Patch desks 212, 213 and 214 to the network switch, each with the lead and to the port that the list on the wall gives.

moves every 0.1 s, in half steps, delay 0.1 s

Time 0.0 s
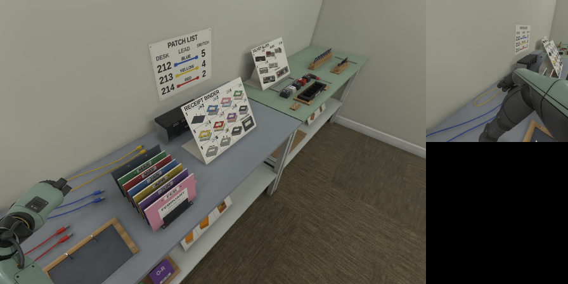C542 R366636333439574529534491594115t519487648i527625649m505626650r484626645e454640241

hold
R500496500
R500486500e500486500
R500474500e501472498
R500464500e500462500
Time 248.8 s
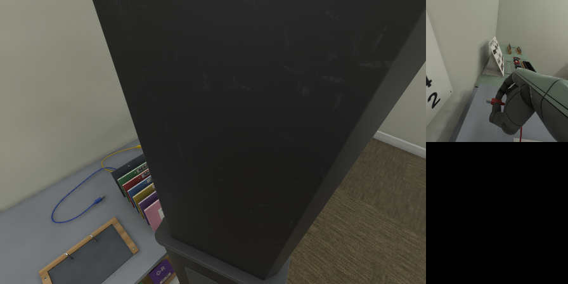C542 R516635538476588540583497556000t523544629i525569631m508554576r487551567e516577409

R438500504500490500500 B497500479
R439500502500492500500 B498500479
R440498501500492500500 B498500479
R442500502499492502500 B497500480
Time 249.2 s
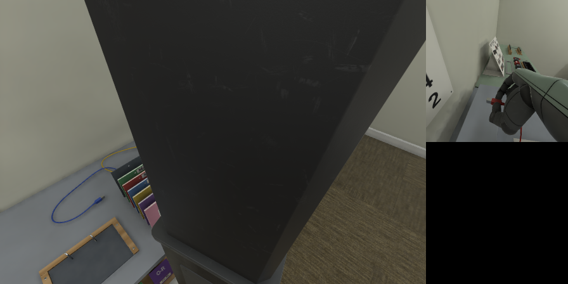C542 R516635538476588541582496556000t523544629i525569631m508554576r487551567e516575410

R442500502499492502500 B497500481
R442498502502492501500 B498500481
R444500501500492500500 B498500481
R446500502500492500500 B498500481
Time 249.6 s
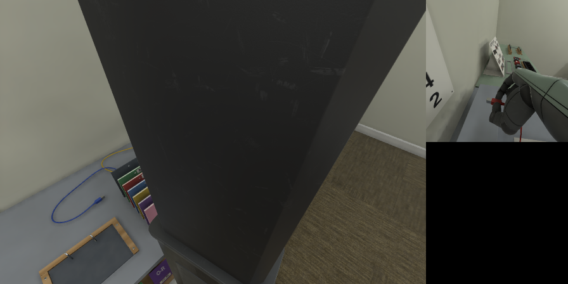C542 R515635538476588541582497556000t523544629i525569631m508554576r487551567e516573410

R448500503500492500500 B498500482
R448500503500492500500 B498500483
R448498503500492500500 B498500483
R449498501500492500500 B498500484
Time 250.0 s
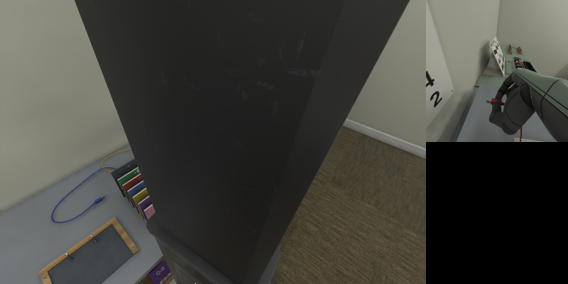C542 R515635538476588540582496557000t523544629i525569631m508554576r487551567e516572410

R452500500500494500500 B498500485
R453500501500494500500 B499500485
R457500503500494500500 B499500485
R460500503499494502500 B498500486
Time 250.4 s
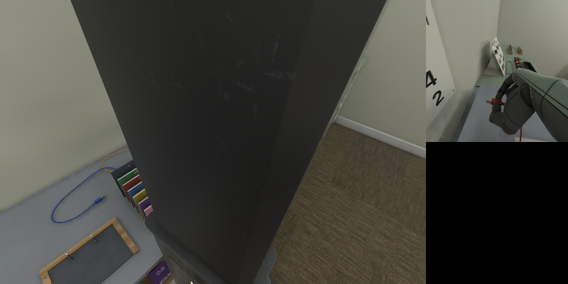C542 R514635538476588540582496557000t523544629i525569631m508554576r487551567e515570411

R458498502499494502500 B498500487
R459500500500494500500 B499500487
R463500500500494500500 B499500488
R465500501500494500500 B498500488
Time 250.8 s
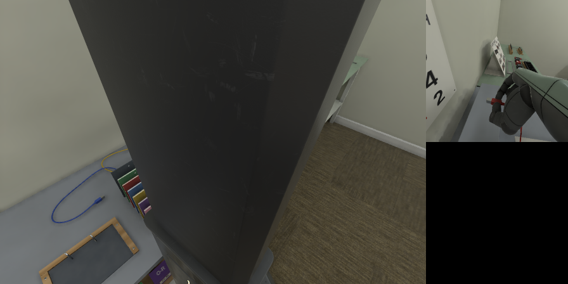C542 R513635538476588540582497557000t523544629i525569631m508554576r487551567e515568411

R465498501 B498500489
R467498502502496501500 B499500490
R468498500502494501500 B499500491
R470500499500496500500 B499500491
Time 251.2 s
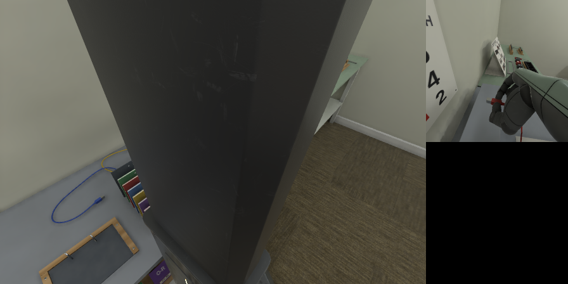C542 R512635538475588541582496558000t523544629i525569631m508554576r487551567e515566411

R472502500500496500500 B499500492
R476500502500496500500 B499500492
R478500499 B499500493
R479498500500496500500 B500500494
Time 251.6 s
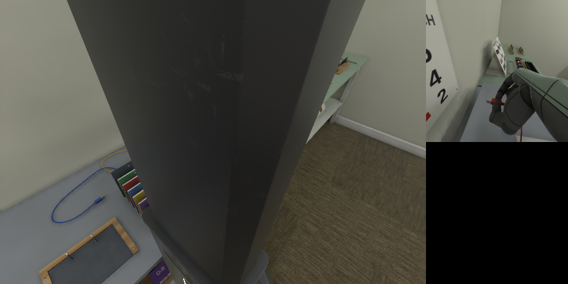C542 R512635538475588540581496558000t523544629i525569631m508554576r487551567e515565411

R479500500 B500500495
R483498502 B499500495
R484498500500498500500 B499500496
R485498498 B500500497
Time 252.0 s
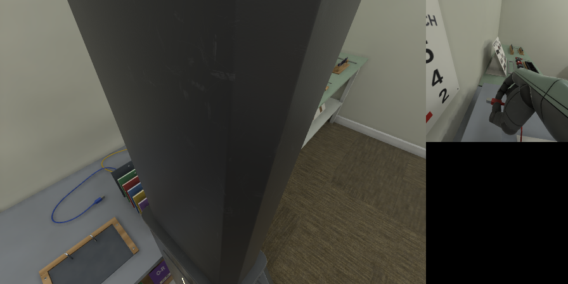C542 R511635538475588540581496558000t523544629i525569631m508554576r487551567e514564412

R488500500500498500500t504519490 B500500497
R492500502
R493500501
R492500498500498500500
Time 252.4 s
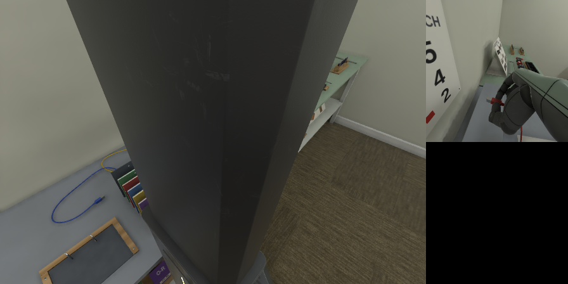C542 R510635538475588540581496559000t525543629i525569630m508554576r487551567e514564412

R494500499
R497500498
R498500499
hold
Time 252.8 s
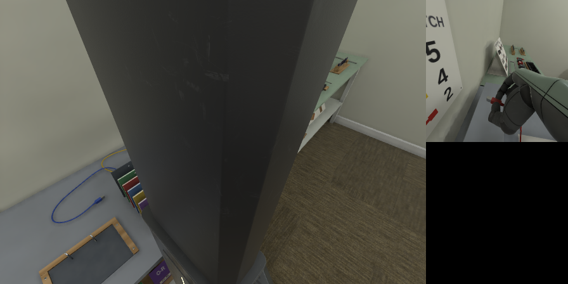C542 R508635538475588540580496559000t525543629i525569630m508554576r487551567e513564412

hold
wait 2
R499500497
B501500500
R497500496 B502500500
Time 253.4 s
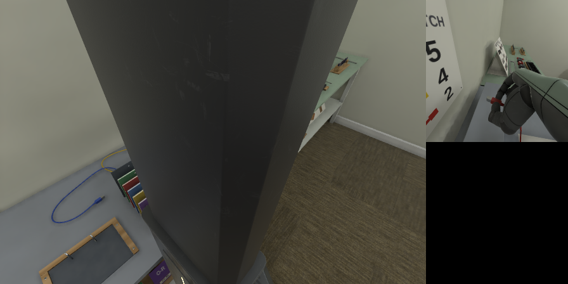C542 R508635538475588540580496559000t525543629i525569630m508554576r487551567e513564412

R495498497 B503500500
R496500495 B503500500
R494500494 B504500500
R492500493 B505500500
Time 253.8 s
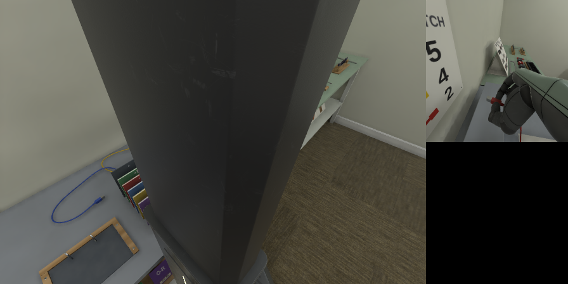C542 R508635538475588540580496559000t525543629i525569630m508554576r487551567e514565411

R492498493 B505500500
R493500492 B505500500
R491500491 B506500500
R491498491 B507500499
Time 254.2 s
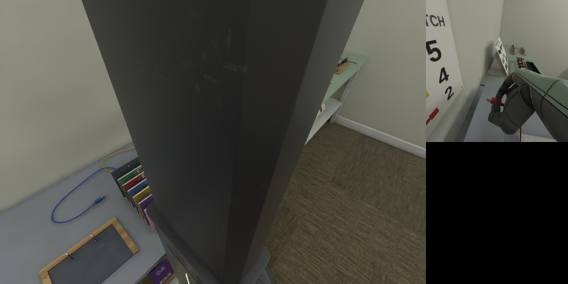C542 R508635537475588540580496559000t525543629i525569630m508554576r487551567e515568411

R491500488 B507500499
R489502487 B508500500
R486500488 B509500500
R486500488 B509500500
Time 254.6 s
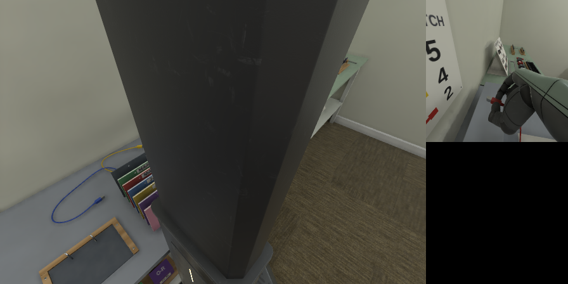C542 R508635537475588540581496559000t525543629i525569630m508554576r487551567e516571410

R487500486 B509500500
R485500485 B510500500
R484500484 B511500500
R484500484 B511500500
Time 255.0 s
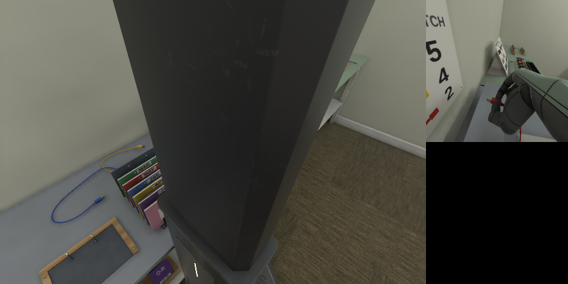C542 R508635537475588540581496559000t525543629i525569630m508554576r487551567e518574410

R484500484 B511500500
R482500483 B512500500
R481500480t501520490i504479485 B513500500
R483500481 B513500500
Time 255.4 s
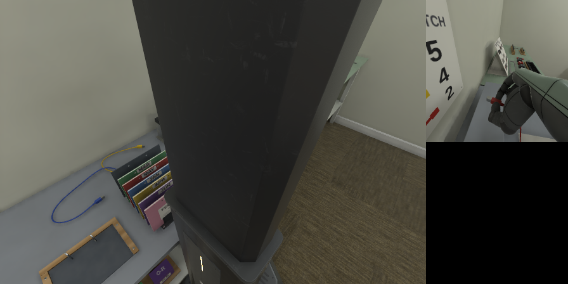C542 R507635537475588540581496559000t525543629i525569630m508554576r487551567e520577410

R481500480 B513500499
R479500479 B514500499
R479500479 B514500500
R479500479 B514500500
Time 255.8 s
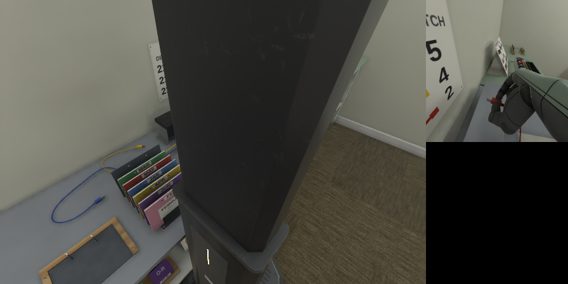C542 R508635537475588540581496559000t525543629i525569630m508554576r487551567e523580411

R478500478 B515500500
R478498478500498500500 B515500500
R478500478 B515500500
R477502476 B516500499
